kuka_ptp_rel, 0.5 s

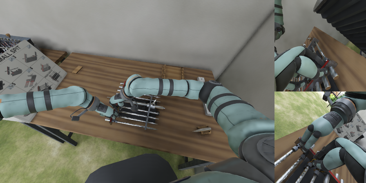R joints 57 40 -62 109 78 -66 25, 416 -6 109, 0 0 -100, 36 93 0, 2, tips 13 30 104, 19 44 106, 3 46 105. L joints 75 48 -89 104 126 -43 -60, 381 32 92, 10 -15 -98, 45 89 -9, 4, tips 13 -32 104, 17 -49 104, 3 -48 106. Torso joints 291. Base. Camera 110 -20 613, 60 -17 -78, -25 -97 2

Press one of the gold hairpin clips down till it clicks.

R: GRIP(13.9)
R: SET_thumb({thumb_x -0.2, thumb_y -3.0, thumb_z 0.1})
R: SET_index({index_x -1.9, index_y 3.2, index_z -1.4})
R: SET_middle({middle_x 0.8, middle_y 3.6, middle_z -0.1})
L: GRIP(0.0)
L: SET_thumb({thumb_x -0.2, thumb_y 1.7, thumb_z 1.1})
L: SET_index({index_x 0.1, index_y -1.2, index_z 0.8})
